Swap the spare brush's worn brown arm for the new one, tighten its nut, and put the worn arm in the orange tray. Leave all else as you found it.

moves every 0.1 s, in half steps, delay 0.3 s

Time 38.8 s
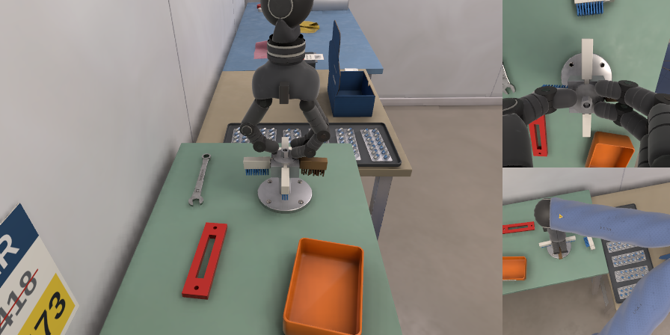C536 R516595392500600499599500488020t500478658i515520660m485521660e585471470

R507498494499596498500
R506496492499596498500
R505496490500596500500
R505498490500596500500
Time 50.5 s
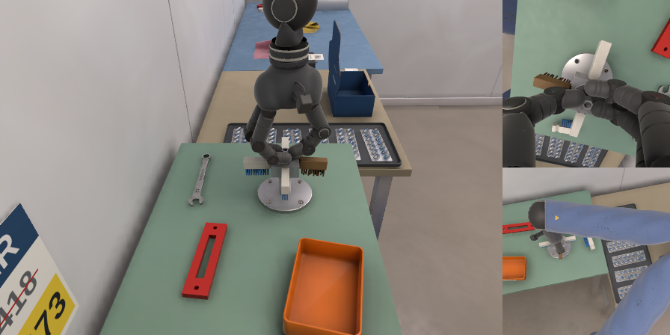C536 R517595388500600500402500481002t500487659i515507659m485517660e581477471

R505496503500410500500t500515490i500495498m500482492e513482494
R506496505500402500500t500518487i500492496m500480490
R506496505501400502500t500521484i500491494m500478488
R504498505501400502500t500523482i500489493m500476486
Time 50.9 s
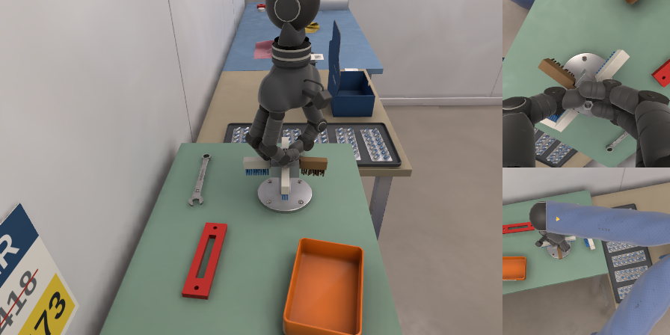C536 R518595389500600500419500441000t500488658i515501655m485517660e582475471

R504498505502400501500i500490492
R502496506502400499500t500525481i500488492m500474485
R501498504502400499500
R499498504501402502500
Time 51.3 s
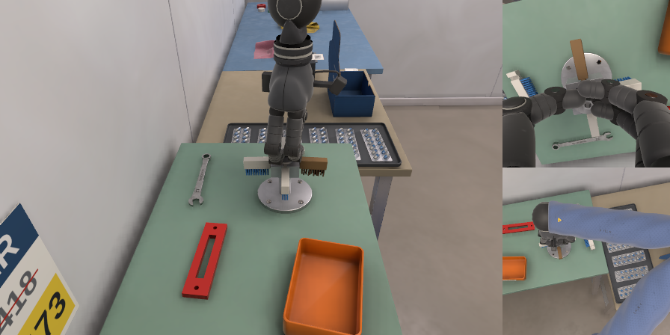C536 R518595390499600499477499403000t500488659i515499656m485517661e585472471

R499498504501402502500
R499498502502400501500
R499498502502400501500
R498498501502400501500
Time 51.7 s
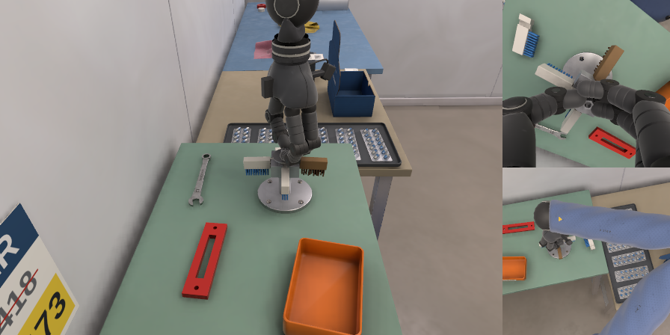C536 R518595392500600499540500408000t500488659i515499656m485517661e587469469

R498498499500400500500
R498498499502400501500
R498498499501400502500e497492490
R499498496501402502500i500488491m500473484
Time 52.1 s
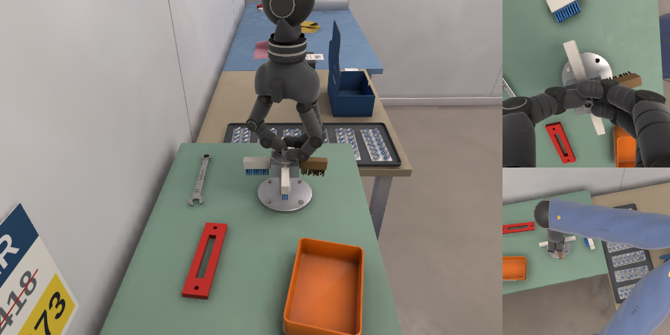C536 R516595392500600500594500466000t500488659i515498656m485517661e588466467

R499498496501400502500
R498498494502400501500
R500498494501400502500
R502498493501402502500
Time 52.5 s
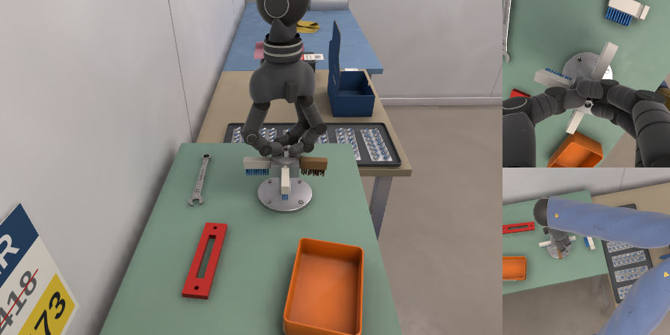C536 R515595392500600499593500536000t500488659i515498656m485517661e587463464

R503498495501402502500
R504498493501398502500
R504498493501396502500
R507498494501396502500
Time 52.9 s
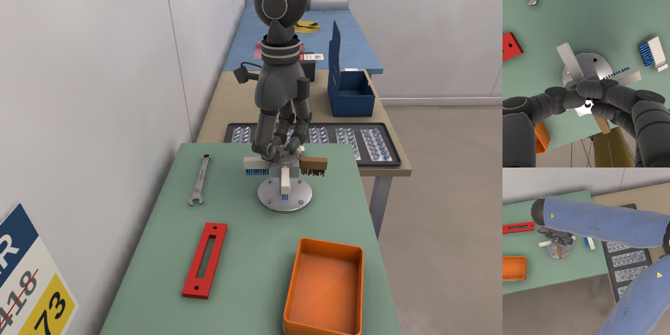C536 R514594391500600500547500588000t500488659i515498656m485517661e587458459

R507498494500398500500e500496494
R507498496500410500500e493526525
R508498498500426500500e488544543
R506498498498456501500e491532532
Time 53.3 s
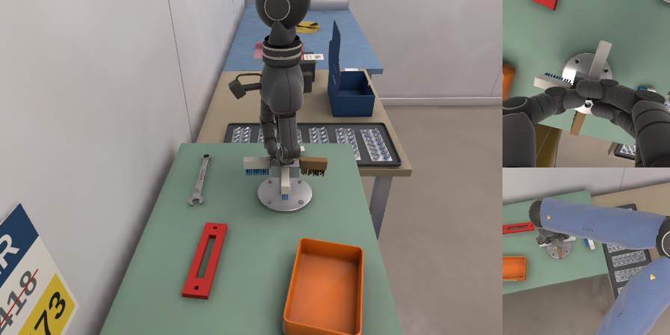C536 R514594389499600500474499596000t500488659i515498656m485517661e588454454

hold
R504498501500498500500
hold
Rt500521485i500491493m500477488
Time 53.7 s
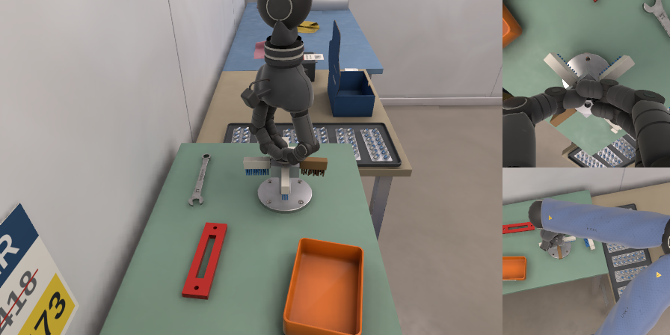C536 R515594388500600500435500576000t500488659i515498656m485517661e587458458

Rt500509495i500496497m500491496
R502496501t500499500i500501500m500501500
R502496501500506500500t500498500i500502500m500502500
R502498501500510500500t500496500i500503500m500504500
R502498501500524500500t500496500i500504500m500505500
R502498499500542500500t500490500i500518502m500509500
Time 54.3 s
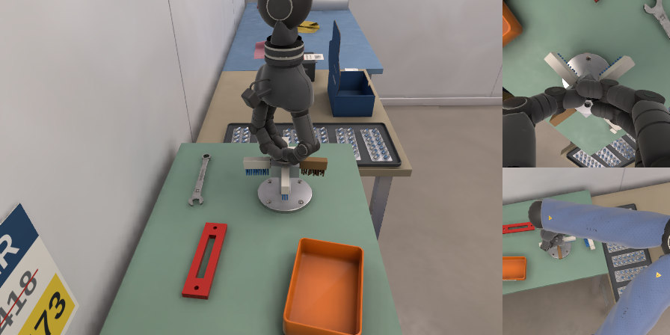C536 R515594388500600500435500576000t500488660i515498657m485516662e587458458

R501496502500564500500t500491499i500518503m500508499
R499496504500584500500t500495499i500515503
R499498504500596500500i500508501m500502499
R500498506499600498500t500501500i500504501m500497500
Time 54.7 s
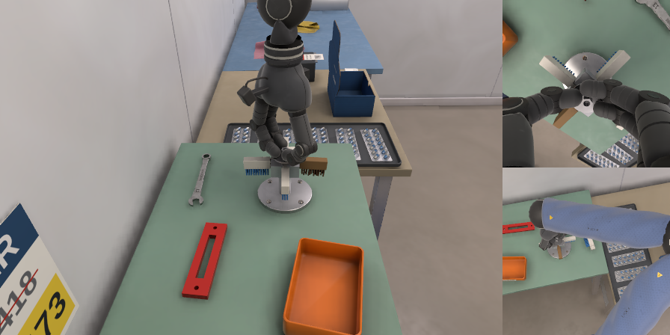C536 R515594389500600500449500586008t500482660i515504657m485521661e587459459

R502498506499602498500t500501500m500494500
R504498505500604500500
R506498507500602500500e497530526
R506496505500600500500e498530528
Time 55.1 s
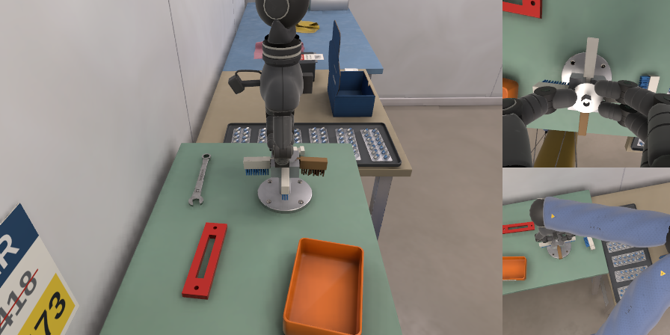C536 R514594390500600500503500600024t500477659i515519660m485527660e586462462

R507496504500598500500
R507498502500586500500
R507498502500570500500
R506496500500544500500
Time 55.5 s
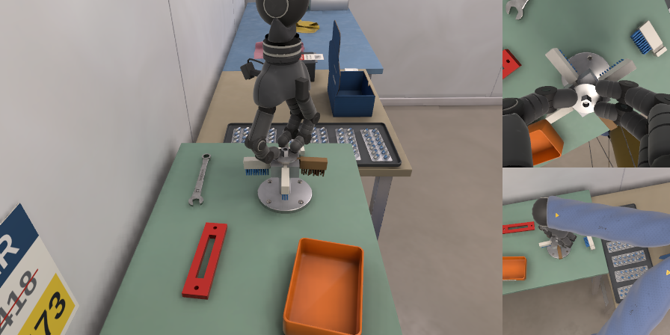C536 R515594392500600500570500572021t500478659i515520660m485521660e586467467

hold
hold
R501498498
R501498498500500500500t500503500i500496500m500496500
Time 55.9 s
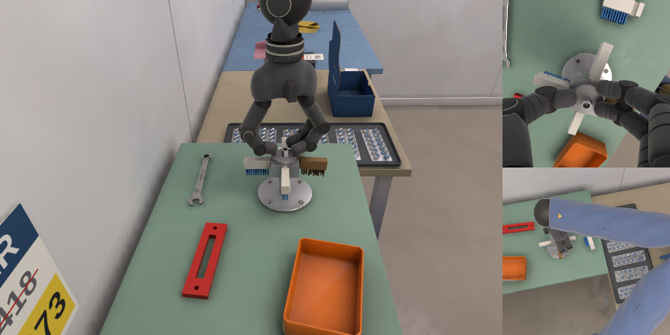C536 R515594392499600500598501520020t500478659i515520660m485521660e586470469

R504498499500502500500t500504500i500495500m500495500
R504498499500504500500t500504500i500495500m500495500
Rt500504500i500495500m500495500
R501498498502502499500t500504500i500495500m500495500
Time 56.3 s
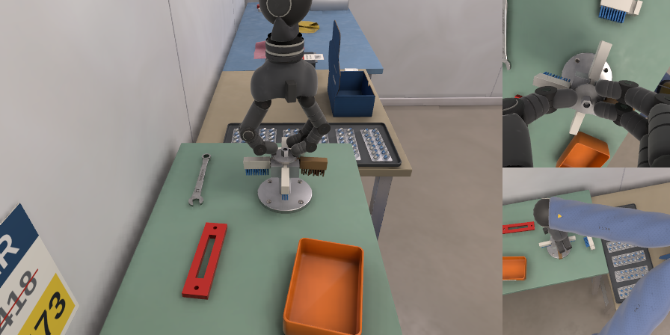C536 R515594392499600500598501519019t500478659i515520660m485520660e586469469

Rt500504500i500495500m500499500
Rt500504500i500495500
Rt500504500i500495500
R504498499500502500500t500500499i500499499m500499499
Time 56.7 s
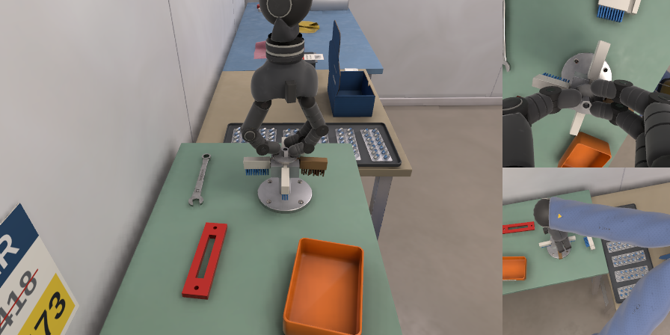C536 R516594392500600500599500517009t500483659i515514660m485515661e585469469

R504498499t500507495i500494496m500491496
R504498499500498500500t500515489i500488492m500484492
R501498498500486500500t500516489
R501498498500470500500t500513491i500494497m500486493
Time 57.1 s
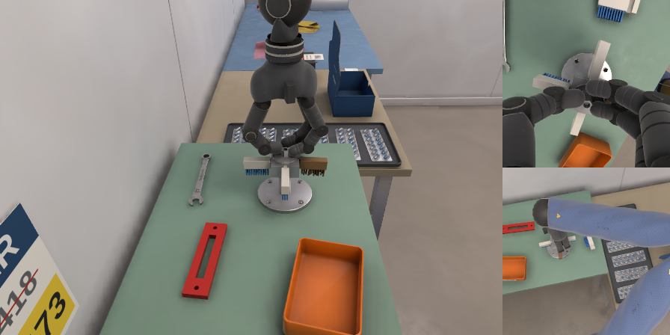C536 R515594392500600500599500516003t500486659i515508660m485516661e585469468

R499498496500446500500t500515490i500497499m500484492
R498496494501424502500t500517488i500495497m500482490
R498496494501410502500t500519486i500493496m500480489
R500496492501404502500t500522484i500491494m500477487
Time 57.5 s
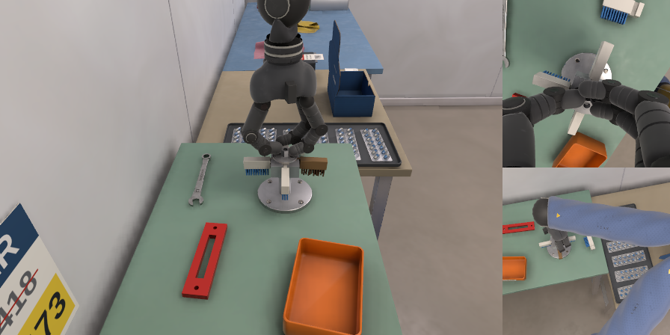C536 R515595392500600500597500526000t500487658i515500655m485516661e585469468

R500496492500400500500t500523482i500490493m500476486e497492490
R501496489498398501500
R503496489499398502500t500525481i500489492m500473484
R503496489499398502500
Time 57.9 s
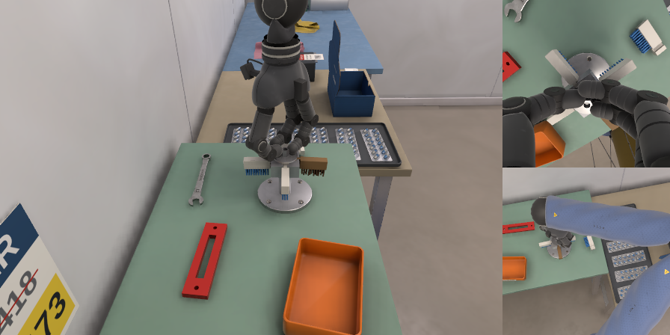C536 R514594391500600501565499576000t500487659i515499655m485516661e585465464

R505496488501394502500
R507496489500396500500
R507496489500402500500i500488492m500471484
R508496491498416501500
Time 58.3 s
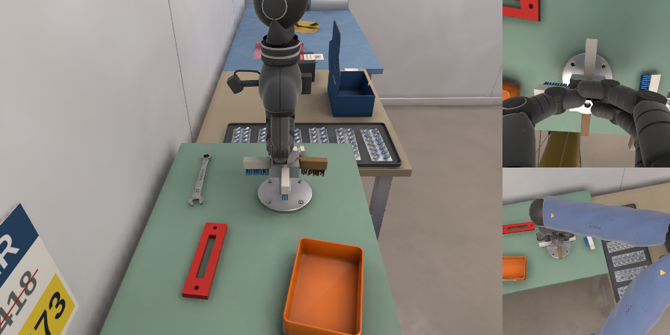C536 R514594389500600500497500600000t500488659i515499656m485517661e585461461

R509496495498436501500
R505494496498468501500t500524481i500487491m500470481e500504508
R503490497500490500500
R503482497e501514516
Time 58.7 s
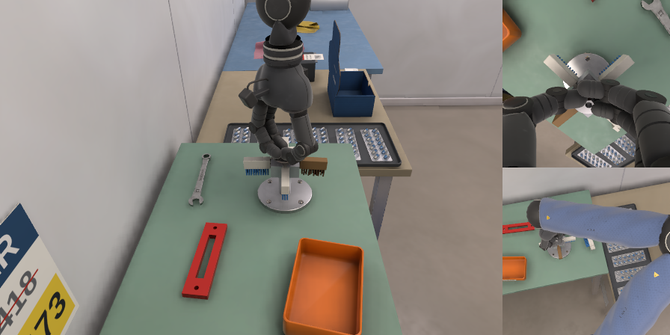C536 R515594388500600501433500574000t500490659i515499656m485517662e586457456

R503478497t500523482i500488491m500470481e500520523
R502480499t500520485i500490493m500472483e499522525
R502484499t500519486i500492494m500473484e497518518
Rt500516489i500494496m500476487
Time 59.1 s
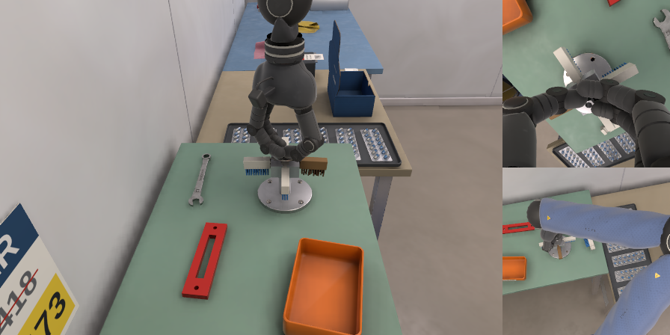C536 R515593388500600500423500563000t500490659i515498656m485517663e587457457

R501494498t500513492i500497498m500479489
Rt500511493i500498498m500480489
hold
R502494499500502500500
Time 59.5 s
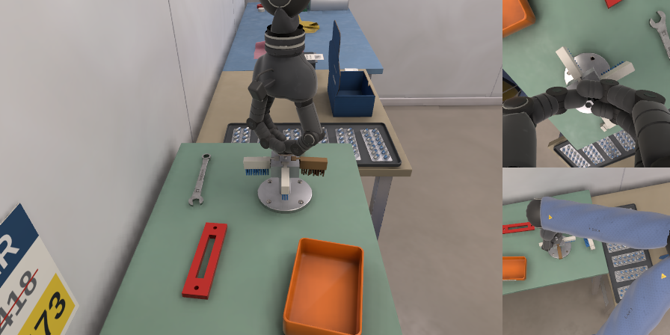C536 R515590388500600500423500564000t500490659i515498657m485517663e587460460

R500486500500504500500
R493480504500512500500
R482474509500528500500
R466476518500546500500
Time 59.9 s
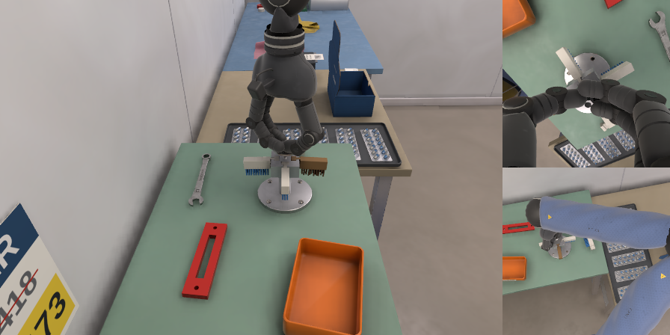C536 R515590388500600500423500564000t500489660i515499657m485516663e587460460

R452482527500564500500t500513492i500496497m500479488
R441490532500578500500t500515490i500494496m500477487
R435494536502584499500t500518488i500492494m500475485
R437500535502582501500t500520486i500490493m500473483e466526504
